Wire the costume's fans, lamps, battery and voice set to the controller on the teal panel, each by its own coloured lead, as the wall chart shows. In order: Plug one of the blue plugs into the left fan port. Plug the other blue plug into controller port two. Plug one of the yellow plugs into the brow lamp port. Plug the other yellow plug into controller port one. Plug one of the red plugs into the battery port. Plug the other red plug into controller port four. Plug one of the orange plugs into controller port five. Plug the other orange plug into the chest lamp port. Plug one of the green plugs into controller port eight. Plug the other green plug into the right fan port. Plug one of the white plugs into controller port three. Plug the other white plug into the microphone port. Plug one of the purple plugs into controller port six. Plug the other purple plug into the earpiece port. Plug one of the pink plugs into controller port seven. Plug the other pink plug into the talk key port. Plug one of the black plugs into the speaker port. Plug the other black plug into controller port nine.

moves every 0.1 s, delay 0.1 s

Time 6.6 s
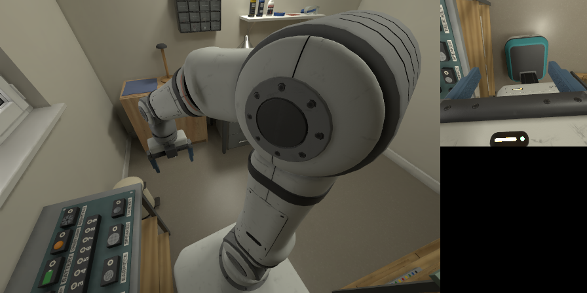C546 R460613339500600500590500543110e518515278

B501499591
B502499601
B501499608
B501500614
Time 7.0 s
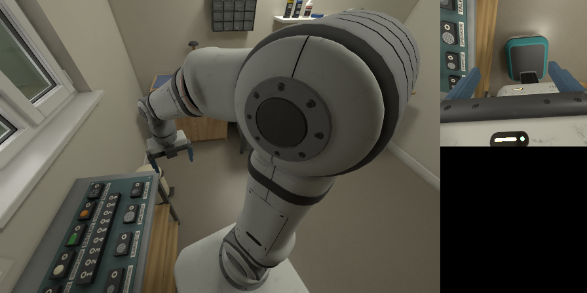C546 R460613339500600501590500543110e518515278

R499500500500499500500 B501501620
B500500623
B502502626
B504503626
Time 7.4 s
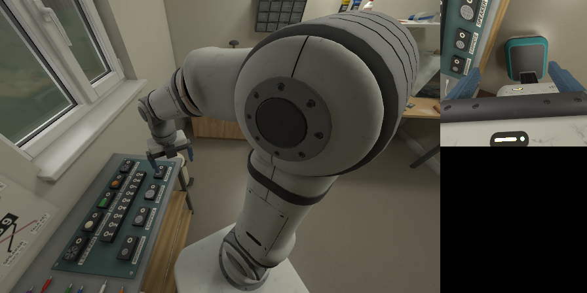C546 R460613339500600501590500543110e517515279

R496502501 B502500621
B500499617
B504504607
B503503598
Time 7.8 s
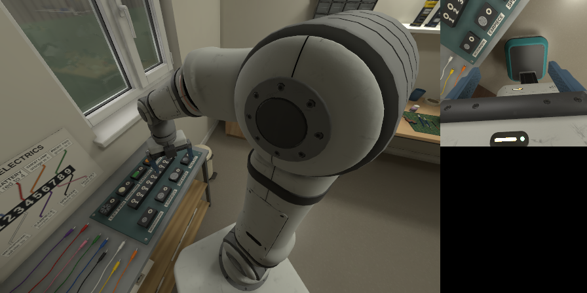C546 R460613338500600501590500544110e518515279

B499498586
R509496498 B499502579
B499504571
B497501561
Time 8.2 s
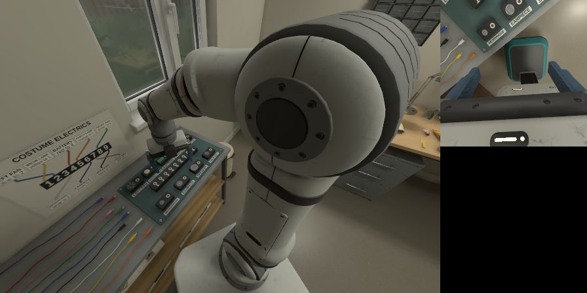C546 R461614338501600500590499543110e521514278

R507497498 B499502553
B501504541
B500503529
R503499500500501500500
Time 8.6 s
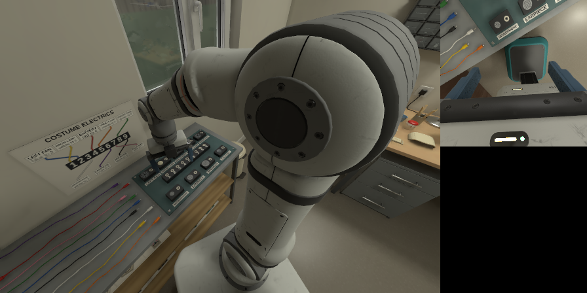C546 R460614339500600500590499543110e519515278

R503499500
hold
hold
R502499500
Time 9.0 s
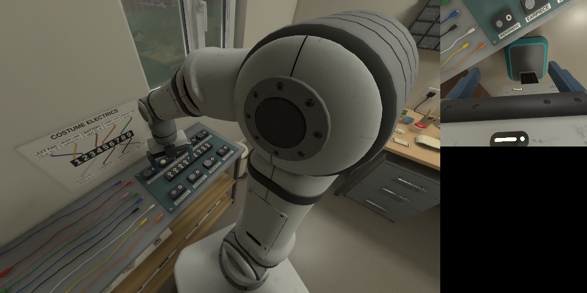C546 R460614339500600500590500543110e518515278

hold
hold
hold
hold
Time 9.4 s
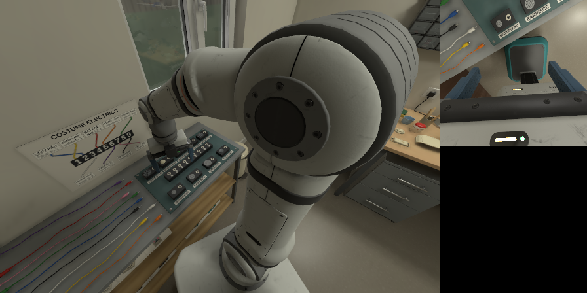C546 R460614339500600501590500543110e518515278

R499500500500500500460 B500500500
R497500500500497498460
R493499499500493496460
R486499497499488494460
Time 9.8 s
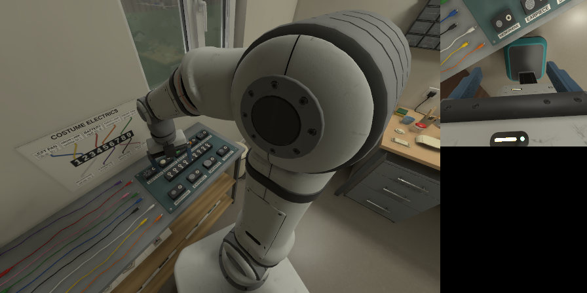C546 R459613339503600501588497547095e517515280

R479500496498483491460
R474500497498480489460
R471500497498478488460
R471499496499478488462
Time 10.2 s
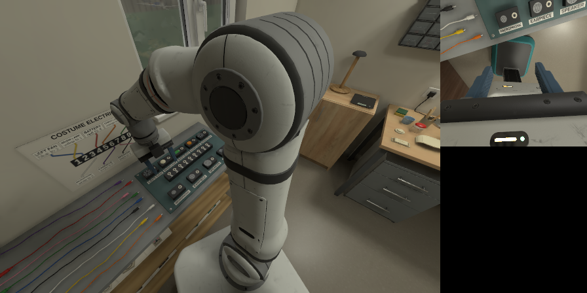C546 R449613337518598501571486569059e506516287

R471499496499478488500
R471499496498478488500
R472497496498478488500
R474492497498478488500
